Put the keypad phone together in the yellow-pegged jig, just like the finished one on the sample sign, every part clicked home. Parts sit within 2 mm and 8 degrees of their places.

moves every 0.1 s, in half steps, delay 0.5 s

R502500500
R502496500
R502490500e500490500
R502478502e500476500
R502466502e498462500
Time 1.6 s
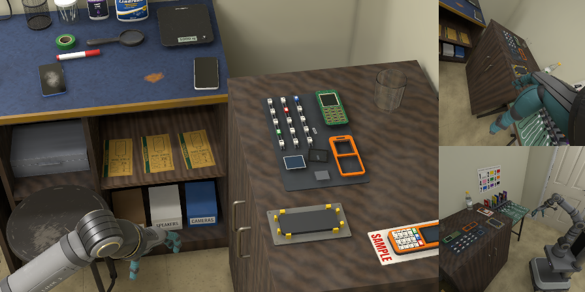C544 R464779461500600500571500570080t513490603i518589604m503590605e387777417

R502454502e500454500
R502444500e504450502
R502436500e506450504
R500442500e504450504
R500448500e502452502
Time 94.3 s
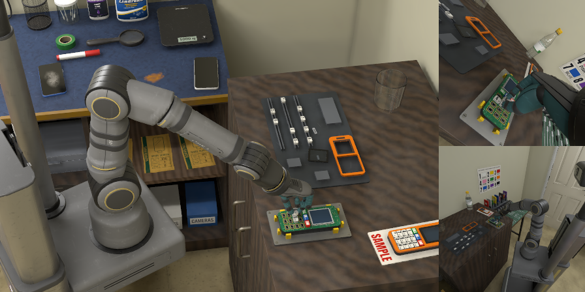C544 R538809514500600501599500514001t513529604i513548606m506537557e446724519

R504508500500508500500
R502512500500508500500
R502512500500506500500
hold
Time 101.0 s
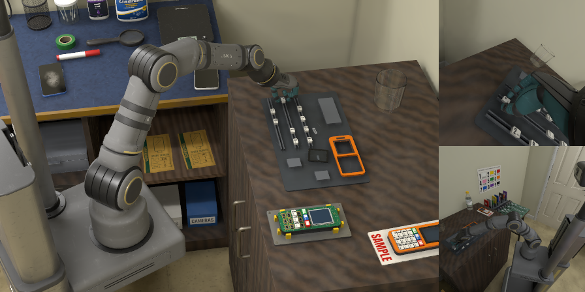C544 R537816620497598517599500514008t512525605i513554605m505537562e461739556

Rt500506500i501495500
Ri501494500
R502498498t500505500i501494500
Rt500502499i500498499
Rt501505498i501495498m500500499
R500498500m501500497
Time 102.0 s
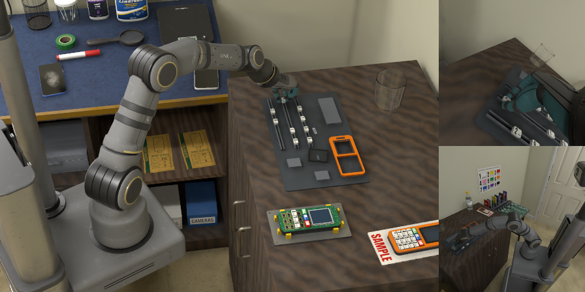C544 R537817620498598517599500513001t512529605i513549606m505537562e461739556

R499466402497498518500
R498480384497496520500
R497492376497496520500
R495498374497496516500
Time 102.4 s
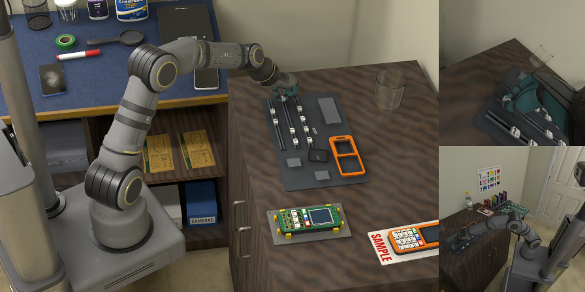C544 R537815620497599517599500513000t513530604i514549605m506537559e460738556

R495500374497498514500
R495500372497498512500
R495500372
R495500372
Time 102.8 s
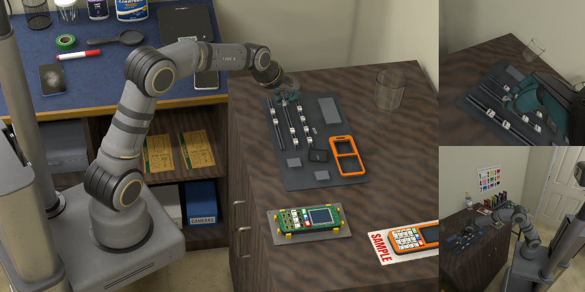C544 R536808602487598516598511515000t512530605i514549605m505537557e460731541

R493500374500500500500
R493498374500500496500
R491498374502500494500
R491498374501502490500
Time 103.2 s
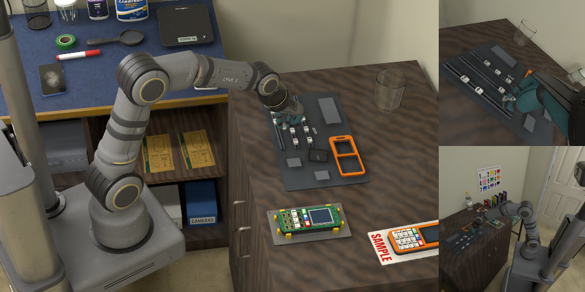C544 R535808579478597514597519516000t512530605i514549605m505537557e456727531

R491500372501502486500
R491502374501502484500t502506498
R493502378501504482500
R494504388501504482500
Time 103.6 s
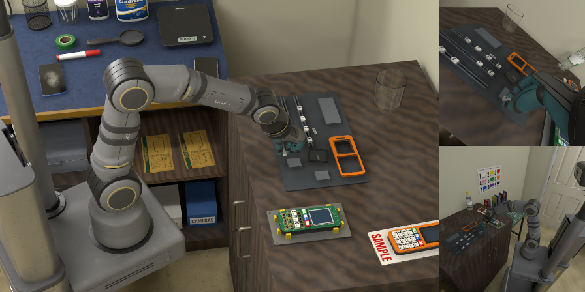C544 R534808556479597515597518517000t512530605i514549605m505537557e449724524

R494510412501502486500
R496516440499500490500
R498514470
R501508488
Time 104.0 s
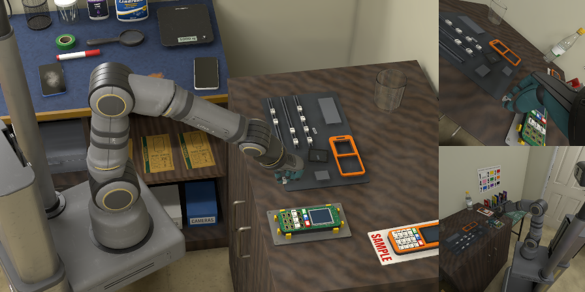C544 R532808534488598517598509515000t513530605i514549605m505537557e443723519

hold
hold
hold
hold
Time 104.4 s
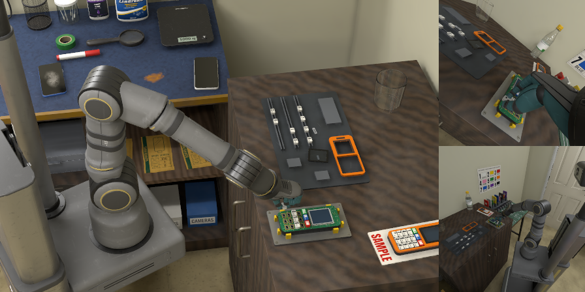C544 R531809519497598518599501514000t513530605i514549605m505537557e442723518

hold
R502500504
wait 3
R500504502500502500500
R500508502500504500500
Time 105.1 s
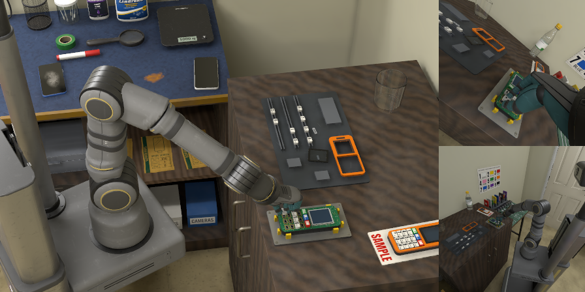C544 R531810518497599517599500514000t513530605i514549605m505537557e442723518

R500512502500506500500
R500510500
R500508500
Rt500505499i500496499
Rt500502500i500499500
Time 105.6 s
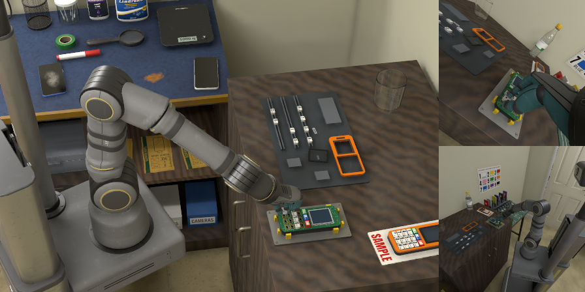C544 R531811518497599517599500514000t513530605i514549605m505537557e442723518

Rt500499500i500501500
Ri500501500
Rt500498500i500502500
Rt500497500i500502500
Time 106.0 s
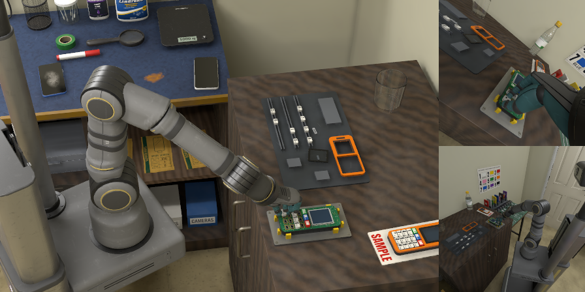C544 R531813518498599517599500511000t513530605i514549605m505537557e443723518

Rt500498500
Rm500500502
hold
hold
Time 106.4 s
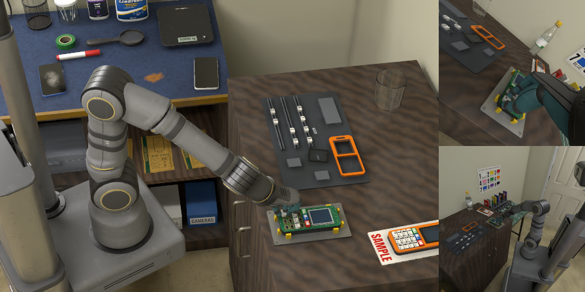C544 R531813518498599517599500511002t513529605i513550606m505537557e443723518

Rm500500502
R502498500
R502496500m500500502
R502488500
R500484500500500502500m500500501
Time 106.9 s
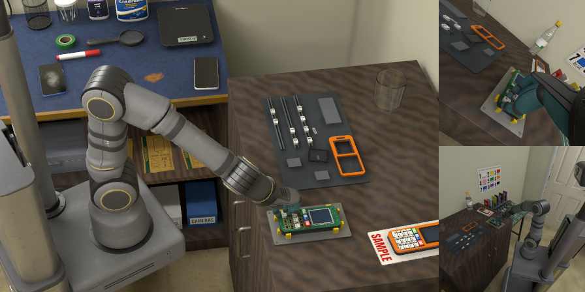C544 R531813518498599517599500511005t513527605i513552606m505537559e443723518

R492484501499494512500m500500501
R484492499498490524500m500500501
R484500497498492522500
R492506497
R498508498
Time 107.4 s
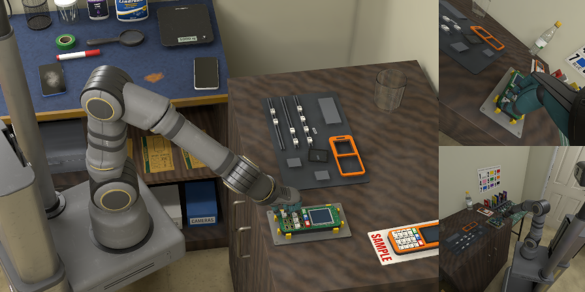C544 R531811518498599517599500511005t513527605i513552606m506537561e442723518

R500510500
hold
Ri499501500
hold
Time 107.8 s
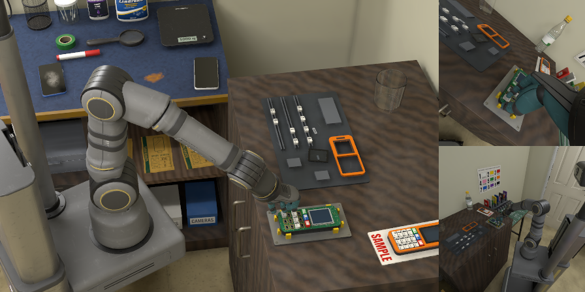C544 R528810518486598516598511515005t513527605i513552606m506537562e443723518

hold
R503490508t500498500i499503500
R505478520
R514472551500500498500
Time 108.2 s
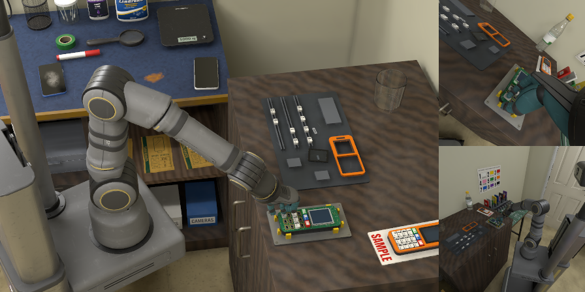C544 R528811518486598516598511515005t513527605i514552605m506537562e443723518

R520480579500500496500
R525488602502500494500i500499500
R526494610502502494500i500499500
R526498614502502494500
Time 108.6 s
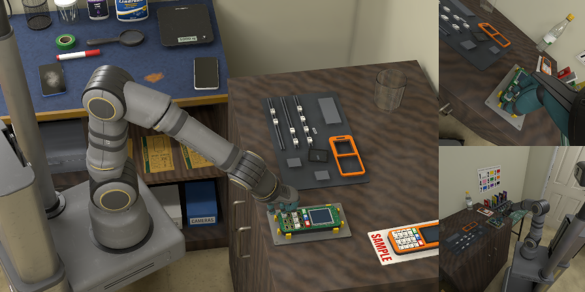C544 R528810519486598516598512515006t513526605i513553605m506537562e443723518

R526500614502502494500
R526500614502500494500
R526498614502500494500
R526500614502502494500
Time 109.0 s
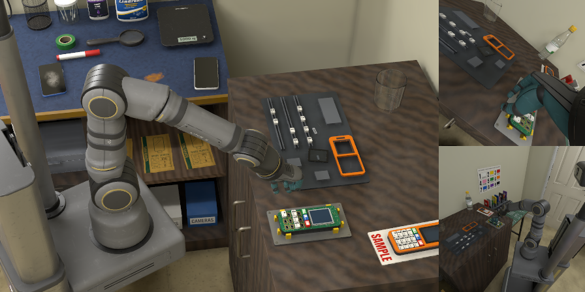C544 R532807533488598516598509515008t513525605i513554605m506537562e442723519

R526502614501502492500
R526512608
R523520595502502494500
R514532563
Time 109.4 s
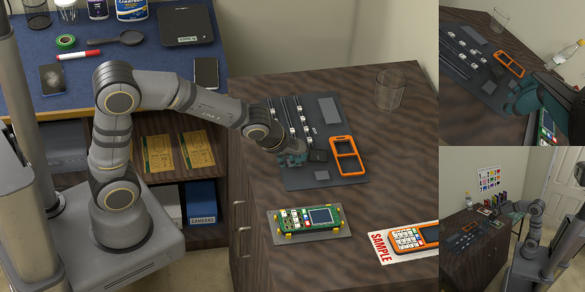C544 R537807556492598516599506514007t513525605i513553605m506537562e448724524

R506534532502500496500
R503526508
R502512502502500498500
hold
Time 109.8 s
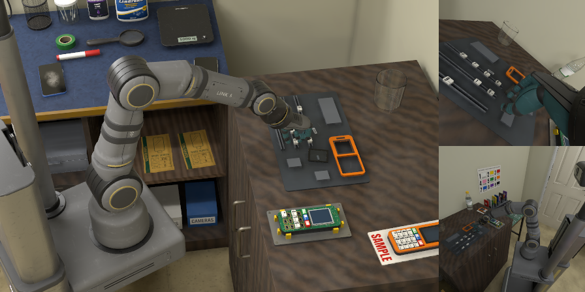C544 R542809576496599516599502513007t513525605i513553605m506537562e456727531

hold
R500500498
R500502498
R500508500
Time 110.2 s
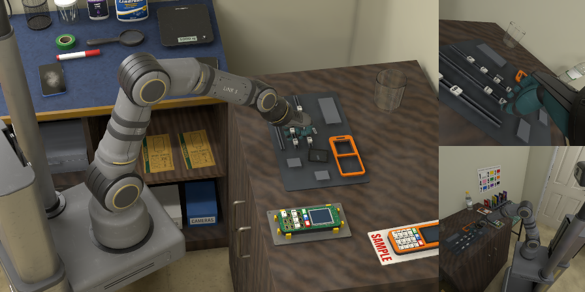C544 R542813580497599517599500513007t513525605i513553605m506537562e458728534

R500514500
R500516502
R500514502
hold
R502504500
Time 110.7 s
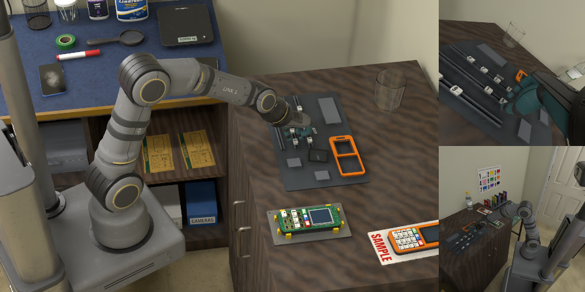C544 R542814580498598517599500513007t513525605i513553605m506537562e458728534

hold
Rt500504500i500497500
Rt500506500i501495500
Rt500506500
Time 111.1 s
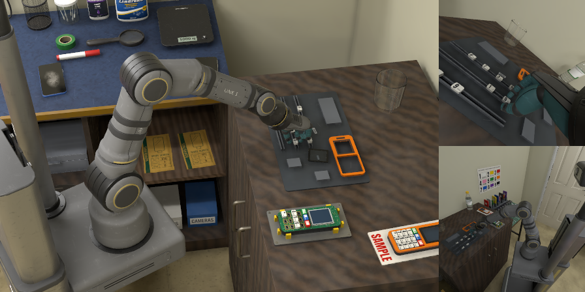C544 R542816581498598517599500513007t513525605i513553605m506537562e459729535

Rt500506500i501495500
Rt500502499i500498499
R500500500t500505498i500495498m500500499
R500498500m500500497
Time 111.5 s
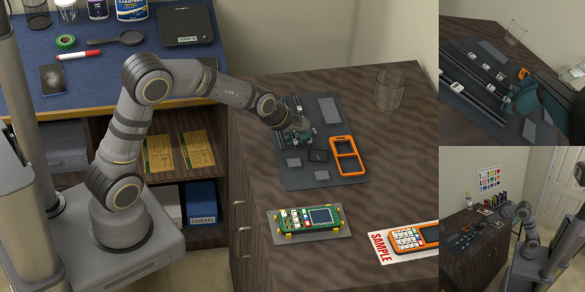C544 R542817581498598517599500513005t513526605i513552605m506537562e459729535

R500486500t500507498i501494498
R500470494i501494499m500500497
R496458468m500500497
R492456438
R487466405
